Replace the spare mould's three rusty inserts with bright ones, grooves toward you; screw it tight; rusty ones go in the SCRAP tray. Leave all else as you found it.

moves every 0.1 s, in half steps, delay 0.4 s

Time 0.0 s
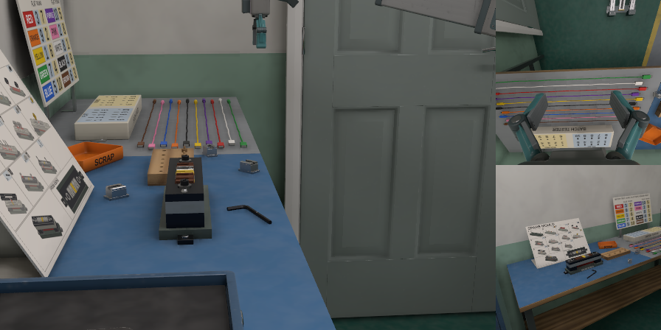C515 R506537711500600500508500400096e528485700

hold
B504500500
B513500500
B527500500
B540500500
B551500500
B559500500
B564500500
B566500500
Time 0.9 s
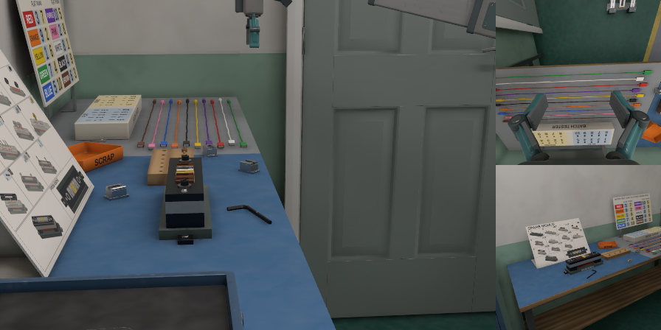C515 R500537710500600500508500400096e523486699

B564500501
B560500501
B552500500
B543500500
B531500500
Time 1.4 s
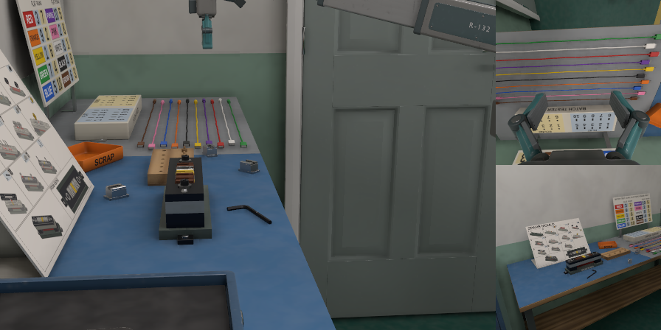C515 R464537707500600500508500400096e486486696

B517500500
hold
hold
hold
hold
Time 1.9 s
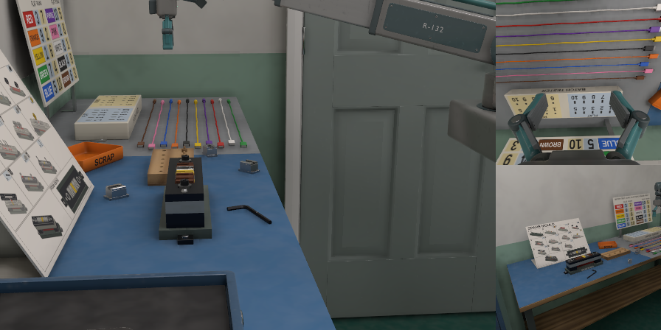C515 R443538706500600500508500400096e466486695

hold
hold
R506504456500518500460
R513508411500538500460
R521510371500554500460
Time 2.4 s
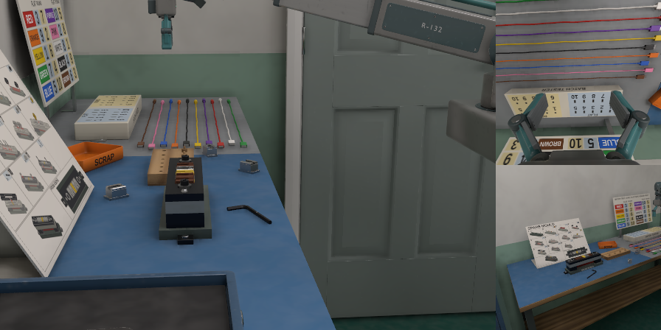C515 R444537706500600500508500400096e466486695

R524510359500560500460
R524510359500560500460
R522510359500562500460
R522510357500562500472
R522512359500562500500
R524512359498560500500
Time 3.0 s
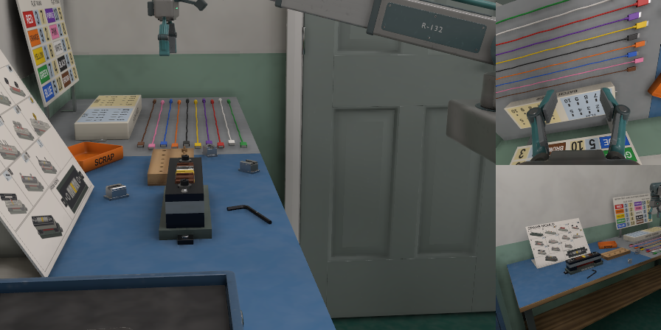C515 R447539687500600500480500402055e470487675

R524512359498560500500
R524510359498562500500
R522510359500562500500
R522510359500562500500
R522512357500562500500
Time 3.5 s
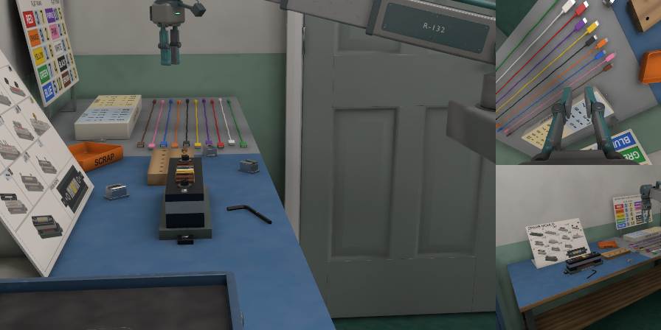C515 R452541658500600501441500419020e476490649

R522512357498562500500
R522512357498562500500
R522512359498560500500
R524510359500560500500
R524510359500562500500
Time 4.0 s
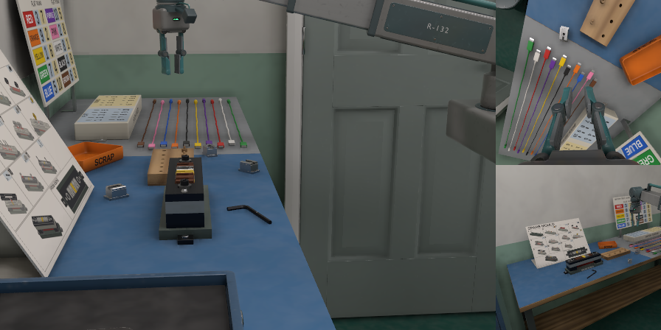C515 R456543632500600501415500447020e480491629

R524510359500562500500
R522512359498562500500
R522512359498562500500
R522512357498562500500
R524510357500562500500
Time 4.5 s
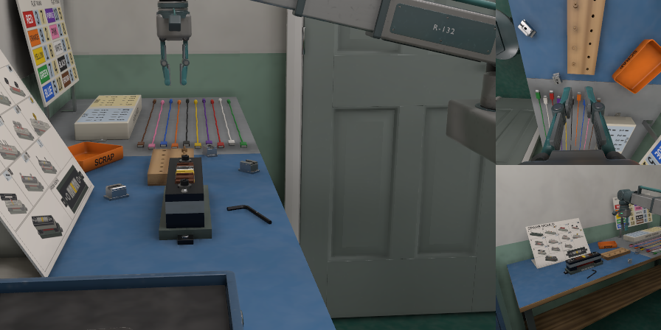C515 R460545604500600501401500487020e484494604

R524510357500562500500
R524510359500562500500
R522512359500562500500
R522512359498560500500
R522512357498560500500
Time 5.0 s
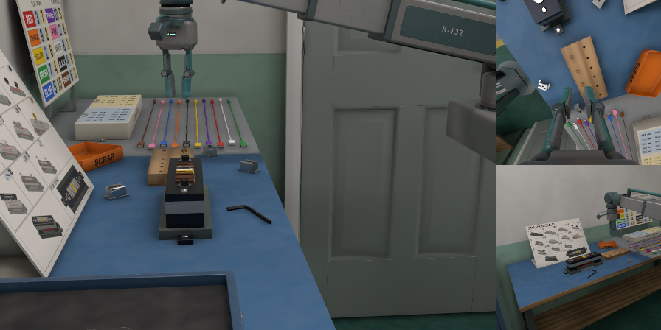C515 R464547575500600500404500529020e488496579

R522510365498558502500
R515506403500544500500
R509504446
hold
hold
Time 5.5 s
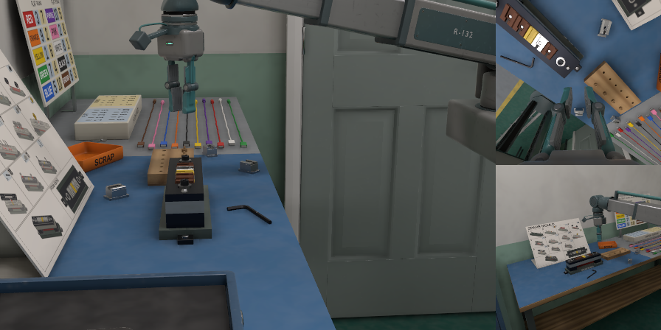C515 R469550544500600500428500569020e492498549

hold
hold
R500534506
R497568512
R497592514
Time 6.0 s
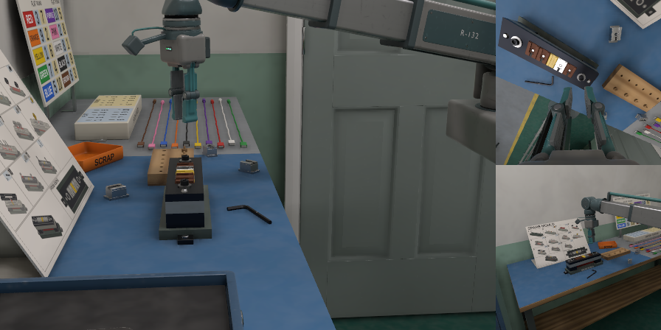C515 R471550534500600500439500579020e493498543

R497590510
R500568506
R500544502
R500522502
R500510500
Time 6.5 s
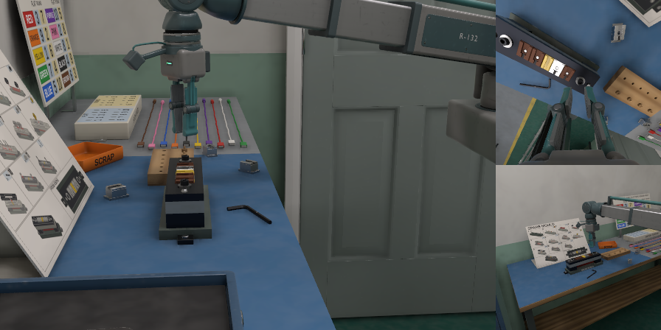C515 R470559536500600500439500579020e493505545

hold
hold
R500500500500500500480
hold
hold
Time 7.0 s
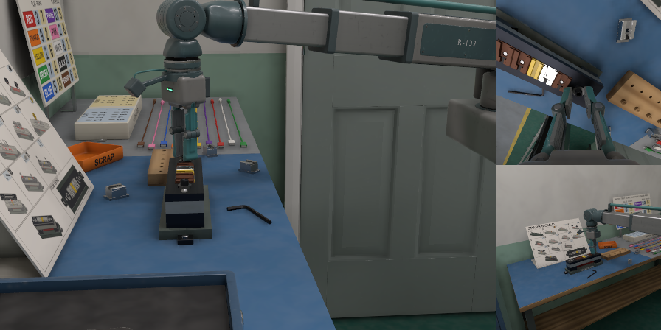C515 R470568536500600500439500579020e493513545

hold
hold
hold
hold
hold
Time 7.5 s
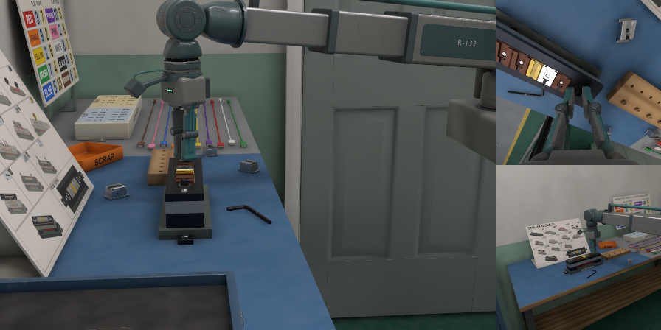C515 R470568536500600500439500579012e493514545

hold
R500500500500452500500
R500500500500406500500
R500500500498366500500
R500500500498354500500
R500500500498350500500
R500500500500348500500
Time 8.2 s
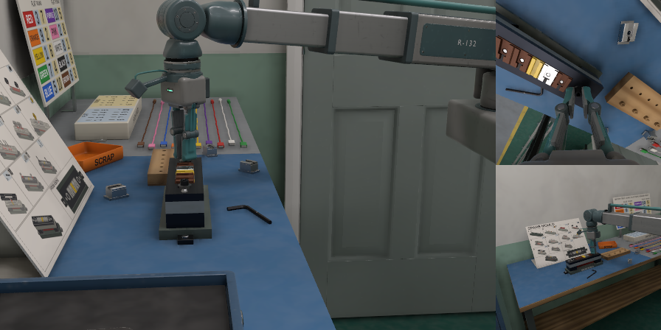C515 R470568536500600500431500572012e493514545

R500500500500346500500
R500500500500346500500
R500500500500348500500
R500500500500348500500
R500500500500348500500
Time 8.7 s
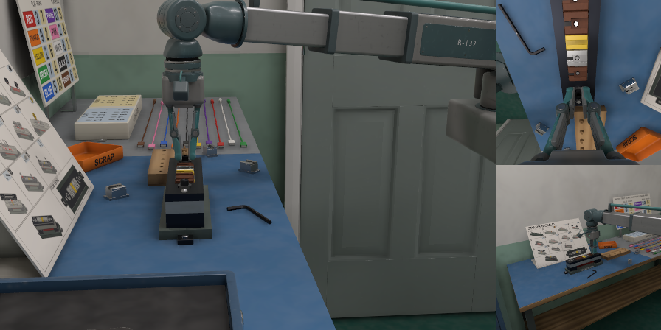C515 R470568536500600500402500480011e493514546

R500500500500348500500
R500500500500348500500
R500500500500346500500
R500500500500346500500
R500500500500346500500
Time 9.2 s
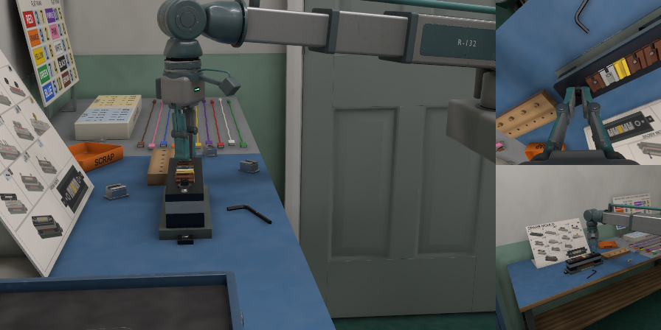C515 R470568536500600500469500405010e493513546

R500500500500348500500
R500500500500348500500
R500500500500348500500
R500500498500348500500
R500500498500346500500
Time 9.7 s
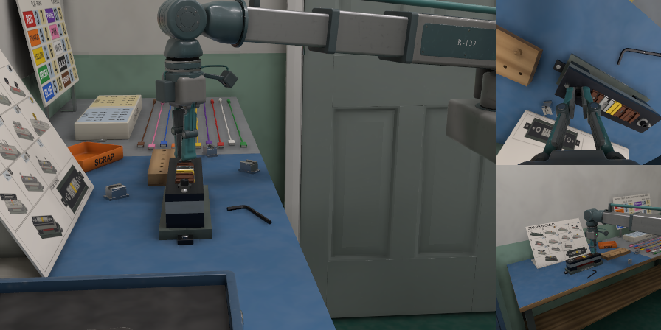C515 R470568536500600500568500426010e493513546

R500500498500346500500
R500500500500346500500
R500500500500348500500
R500500500500348500500
R500500498500350500500
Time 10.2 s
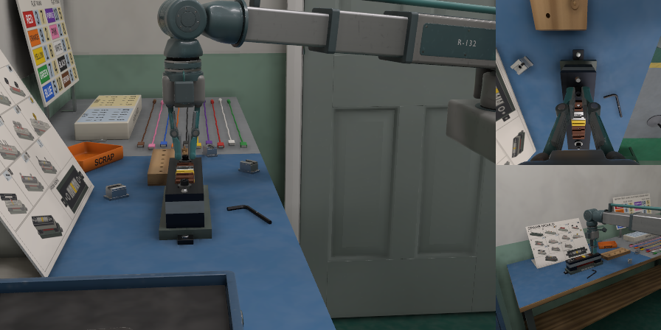C515 R470568536500600500598500522010e494513546

R500500498500362500500
R500500500500380500510
R500500500500418500508
hold
hold
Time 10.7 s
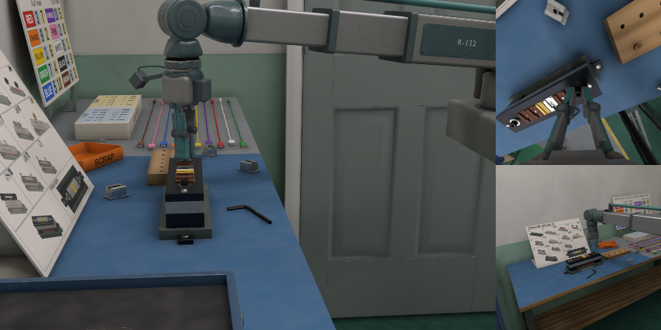C515 R470568536500600500520500598010e493513546

R500500500500504500500
R500500500500548500500
R500500500500598500500
R500500500500636500500
R500500500500654500500
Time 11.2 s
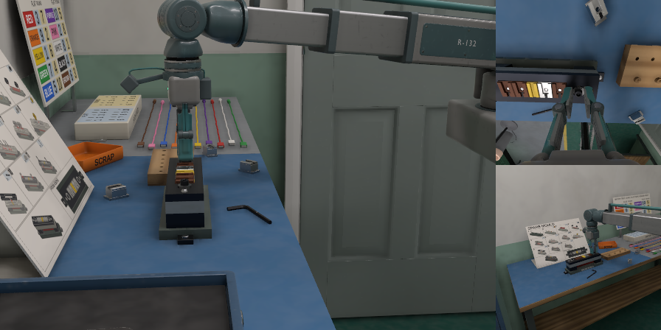C515 R470568536500600500485500599019e493513546

R500500500500658500500
R500500500500660500500
R500500500500662500500
R500500500500662500500
R500500500500662500500
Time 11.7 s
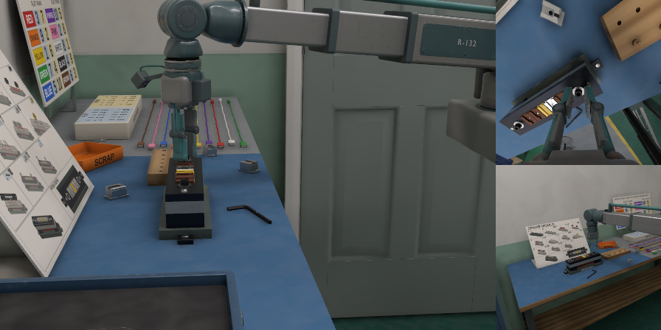C515 R470568536500600500563500577019e493513546

R500500500500662500500
R500500500500662500500
R500500500500662500500
R500500500500662500500
R500500500500662500500
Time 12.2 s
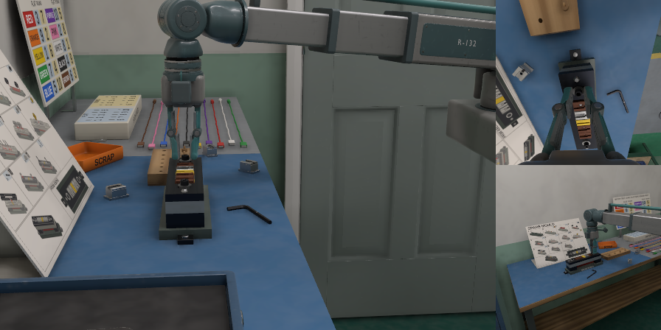C515 R470568536500600500597500477019e494513546

R500500500498660500500
R500500500498660500500
R500500500500660500500
R500500500500662500500
R500500500500662500500
